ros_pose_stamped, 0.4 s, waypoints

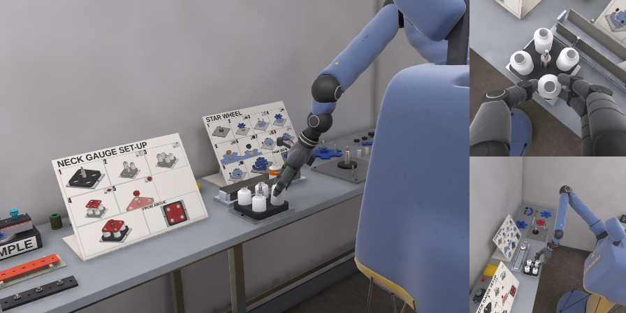R 617 42 87, 41 30 -86, 65 -76 4, 31, tips 0 -26 176, 15 26 178, -15 28 178. Base. Camera -526 883 629, 82 -49 -29, -52 -85 -6
pose: {position: {x: 0.6173, y: 0.0416, z: 0.0868}, orientation: {x: -0.904, y: -0.338, z: -0.253, w: 0.070}}
gripper: {position: 0.0311}
thumb: {thumb_x: 0.0000, thumb_y: -0.0264, thumb_z: 0.1762}
index: {index_x: 0.0152, index_y: 0.0264, index_z: 0.1777}
middle: {middle_x: -0.0152, middle_y: 0.0279, middle_z: 0.1779}
base: {forward: 0.0000, left: 0.0000, turn_left: 0.000}

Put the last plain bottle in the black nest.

pose: {position: {x: 0.6187, y: 0.0421, z: 0.0785}, orientation: {x: -0.909, y: -0.341, z: -0.232, w: 0.061}}
gripper: {position: 0.0159}
thumb: {thumb_x: 0.0000, thumb_y: -0.0133, thumb_z: 0.1720}
index: {index_x: 0.0152, index_y: 0.0152, index_z: 0.1741}
middle: {middle_x: -0.0152, middle_y: 0.0164, middle_z: 0.1740}
base: {forward: -0.0002, left: 0.0001, turn_left: 0.000}
